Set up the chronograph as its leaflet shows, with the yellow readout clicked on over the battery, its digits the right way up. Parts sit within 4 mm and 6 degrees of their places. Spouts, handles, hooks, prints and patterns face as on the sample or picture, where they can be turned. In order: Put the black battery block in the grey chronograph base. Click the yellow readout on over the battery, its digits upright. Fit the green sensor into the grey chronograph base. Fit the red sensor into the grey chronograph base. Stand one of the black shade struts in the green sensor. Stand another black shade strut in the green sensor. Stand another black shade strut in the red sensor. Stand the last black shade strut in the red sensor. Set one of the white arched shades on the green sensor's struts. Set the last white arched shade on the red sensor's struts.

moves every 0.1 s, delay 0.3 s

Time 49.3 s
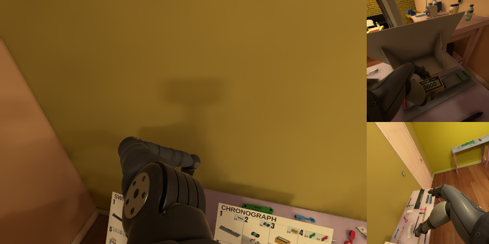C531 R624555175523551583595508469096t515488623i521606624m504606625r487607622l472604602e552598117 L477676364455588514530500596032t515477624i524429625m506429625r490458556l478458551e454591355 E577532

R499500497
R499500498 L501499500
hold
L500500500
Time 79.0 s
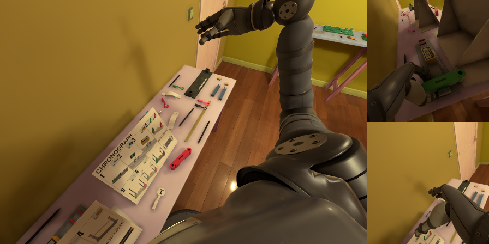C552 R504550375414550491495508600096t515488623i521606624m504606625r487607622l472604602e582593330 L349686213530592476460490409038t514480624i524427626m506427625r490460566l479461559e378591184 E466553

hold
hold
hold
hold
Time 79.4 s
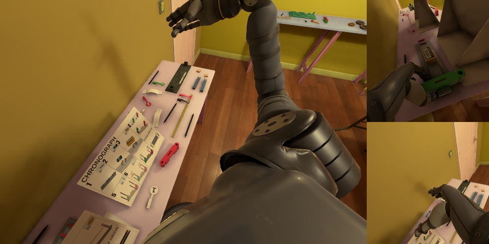C554 R489549375416550482484508598096t515488623i521606624m504606625r487607622l472604602e571592340 L352686197533592480471490405038t514480624i524427626m506427625r490460566l479461559e385591172 E460554

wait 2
Ri501500500m501500500r500484501l500495502
Ri502500500r500456492l502471507
Ri502500500m502500500r502438465l506442491
Rr503453448l507442463
Rr502479458l505468455
Rr501497481l501493468
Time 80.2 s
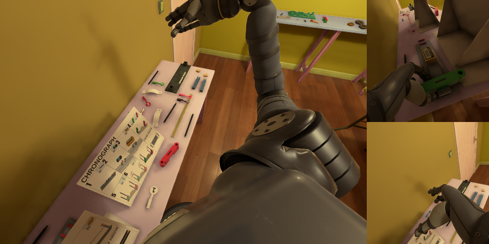C554 R489549375416550482484508598096t515488623i523605624m505606625r487573619l473585608e571592340 L352686197533592480471490405038t514480624i524427626m506427625r490460566l479461559e385591172 E460554

Rl500500490
R500501500t500502501i500496501m500498500r500501496l500501495 L500499500
R496507498501500497500t500511501i500486501m500489500 L501491501500499500500e497489493
R491515496503500494500t500511501i501486501m500488500 L502481503499497499500e496479485
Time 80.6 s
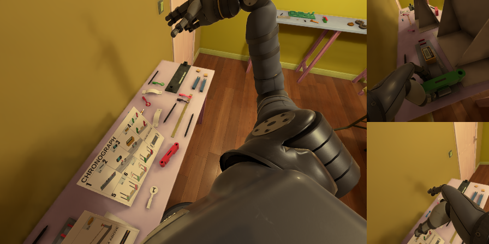C554 R489549375416550482484508598096t515488623i523606624m506606625r490539570l479538563e571592340 L352686197533592480471490405038t514480624i524427626m506427625r490460566l479461559e385591172 E460554

R486526494505499490500t500513501i501489500m500488500 L505472507497493497500
R482536493506499487500t500512500i500489500m500488500 L508467512495488495500
R482543493507499485500t500512500i500489500m500488500 L508466514494485494500
R483547492507499484500t500511500i500489500m500488500 L509471514494484494500
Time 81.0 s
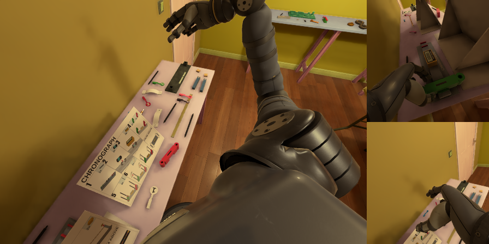C554 R485556374421559484484506598078t515500624i524590626m506594625r490540566l478539560e572592339 L353678198536591480476488404038t514480624i524427626m506427625r490460566l479461559e384583166 E460554

R485549491506498484500t500511500i500495500m500488500 L508475514494484494500
R487549491505497484500t500509500i500495500m500495500 L507477514493483495500
R489550491505497486500t500502500i500496500m500495500 L506479514493483495500
R491551492504496487500t500502500 L506480513494483495500
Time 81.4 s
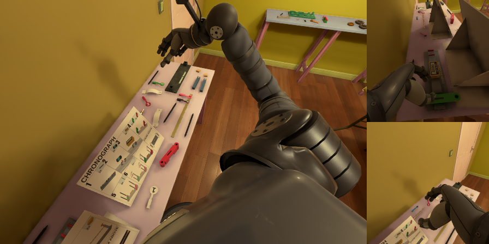C554 R479574371435575488483500599052t515512625i524578626m506581625r490540566l478539560e572593338 L357666204546586481495481402038t515480624i524427626m506427625r490460566l479461559e383573160 E460554

R494551491503494488500t500505499i500497499m500496499r500500499 L506481512494483496500
R497550491503494488500t500501500i500499500m500499500 L506481512494483496500
R499551491502493490500t500501500 L506482512494483496500
R500551490501491491500t500499500i500501500 L505483512493483497500
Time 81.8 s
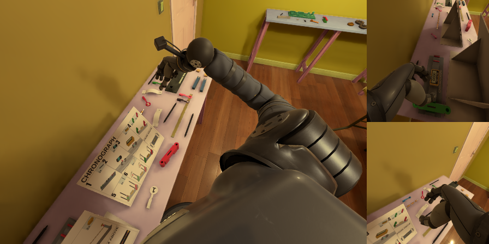C554 R475597367453588491477498597041t515518625i524574626m506574625r490540566l478539560e572597336 L360656210557581486518471406038t515480624i524427626m506427625r490460566l479461559e384565156 E460554

R503551489501490493500 L505483512493483497500
R505551490501489494500 L505483513494483497500
R507551490500488495500 L505483513494483497500
R509550489499487497500 L505483512494483498500
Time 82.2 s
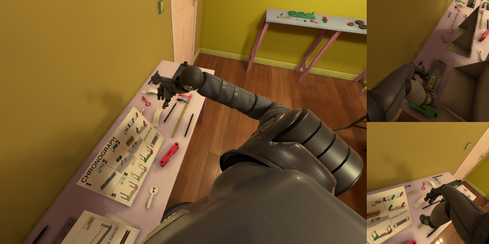C554 R475620363468594488464500593039t515520624i524574625m506574625r490540566l478539560e574601331 L363648216564577493539460417038t515480624i524427626m506427625r490460566l479461559e385557154 E460554

R511550488499486498500 L505483512494483498500
R513549488499484500500 L505483513494482498500
R514548487499483502500 L505483514494482499500
R515548487499483503500 L505482514495482500500
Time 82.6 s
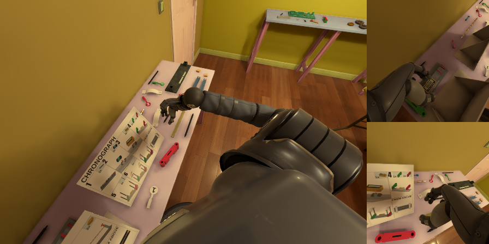C554 R479643358477596483447503585039t515520624i524574625m506574625r490540566l478539560e580602325 L365641222567574503557451434038t515480624i524427626m506427625r490460566l479461559e386550152 E460554

R514544488499484503500 L505482515495482501500
R512537490499486504500 L505481515495482501500
R508527492499490503500 L505480516496482501500
R504517495500495502500 L504479517497482503500e503494498
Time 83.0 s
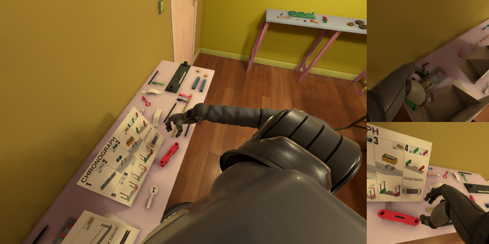C554 R485665352480595475427503568039t515520624i524574625m506574625r490540566l478539560e586600322 L367633228565575515572446456038t515480624i524427626m506427625r490460566l479461559e388543151 E460554

R501509497 L505477520499483505500
R500504497500499500500 L505474522502484507500
L505476522507489509500
L505479521511495511500
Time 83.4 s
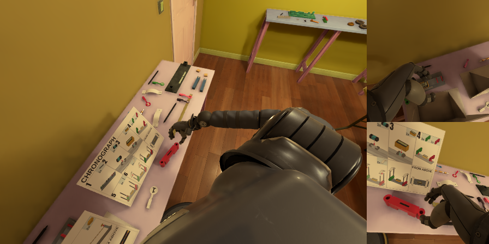C554 R488675348480594472419500559039t515520624i524574625m506574625r490540566l478539560e587598323 L369624236556578527583448480038t515480624i524427626m506427625r490460566l479461559e389539150 E460554

L505484517514500510500
L503489513516504508500
L502493510516507507500
L502495508515509506500
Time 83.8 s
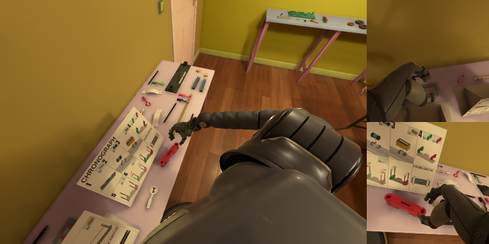C554 R488676348480594472419500558039t515520624i524574625m506574625r490540566l478539560e586599323 L370614246540581543592463485038t515480624i524427626m506427625r490460566l479461559e391536149 E460554

L502496507515510505500
L501498506514510505500
L501499505514511505500
L501499505514511504500
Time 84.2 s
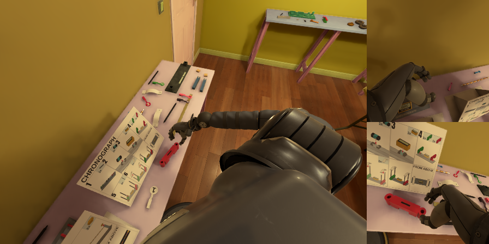C554 R488676348480594472419500558039t515520624i524574625m506574625r490540566l478539560e586599323 L371611251538573557592478468038t515480624i524427626m506427625r490460566l479461559e393533147 E460554

L500500504512510503500
L500501504510509502500
L500501503507506501500
L500500501504503501500
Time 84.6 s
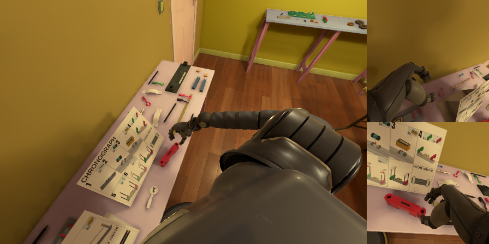C554 R488676348480594472419500558039t515520624i524574625m506574625r490540566l478539560e586599323 L372610254543563565586493450038t515480624i524427626m506427625r490460566l479461559e393534147 E460554

L500500500502501500500
hold
L500500500500500500500
hold
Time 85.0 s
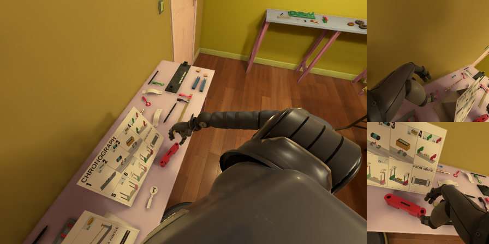C554 R488676348480594472419500558039t515520624i524574625m506574625r490540566l478539560e586599323 L372610255547558567582499443038t515480624i524427626m506427625r490460566l479461559e391535149 E460554

hold
R497503495
R493508489
R490514486
R490519487
R493519491
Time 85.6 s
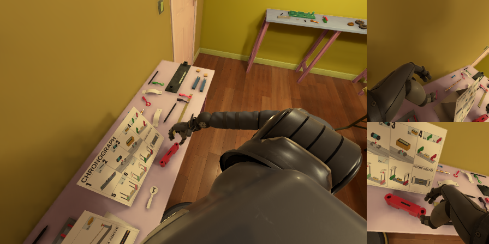C554 R487676347480594472419500558039t515520624i524574625m506574625r490540566l478539560e586600323 L372610255547558567582499442038t515480624i524427626m506427625r490460566l479461559e391536149 E460554

R498517497t500502500i500498500m500497500
R500511500t500505500i500496500m500495500
R500505500i500496500m500495500
R500502500t500504500i500496500m500495500
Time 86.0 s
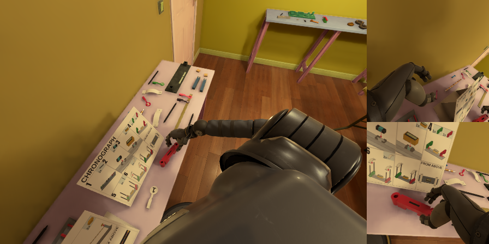C554 R483684342480594472419500558039t515520624i524574625m506574625r490540566l478539560e582606319 L372610255547558567582499442038t515480624i524427626m506427625r490460566l479461559e391536149 E460554

Rt500504500i500496500m500495500
Ri500496500m500495500
Rt500499500i500496500m500495500
Ri500496500m500500499
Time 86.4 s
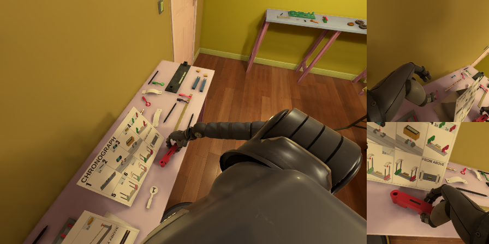C554 R483687342480594472419500558029t515525624i524570625m506568625r490540566l478539560e581608318 L372610255547558567582499442038t515480624i524427626m506427625r490460566l479461559e390536149 E460554

Ri500496500
Ri500495500
Rt500505499i500498499m500497499
R500497500t501520495i498493497m500490497r500500498l501500498
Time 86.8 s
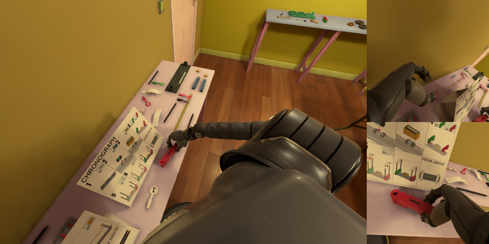C554 R483687342480594472419500558025t515524624i524565625m506564626r490540566l478539560e581608318 L372610255547558567582499442038t515480624i524427626m506427625r490460566l479461559e391536149 E460554

R500493500t503533488i497487495m500485494r500500497
R500488500t504537485i497483494m499484493r500500497l501500497
R500485500i498482493m499483492r500500497
R500488500i498481493r500500497l501500498
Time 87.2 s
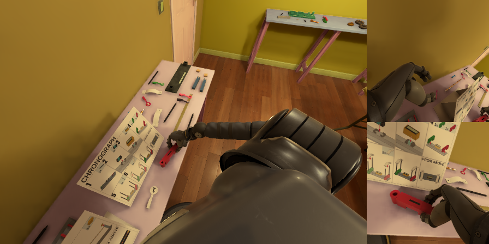C554 R483687342480594472419500558023t515526624i524563625m506563624r490540565l479539559e581608318 L372610255547558567582499442038t515480624i524427626m506427625r490460566l479461559e391536149 E460554

R500494500r500500497l500500498
R500498500r500500497l500500498
hold
Rr500501497l500501498
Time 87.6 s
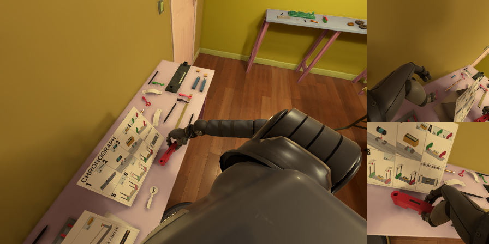C554 R483681342480594472419500558020t515528624i524563625m507563624r490540561l479539556e583606319 L372610255547558567582499442038t515480624i524427626m506427625r490460566l479461559e391536149 E460554

hold
hold
R500497499500502499500r500501499l500501498
R499495499500505497500
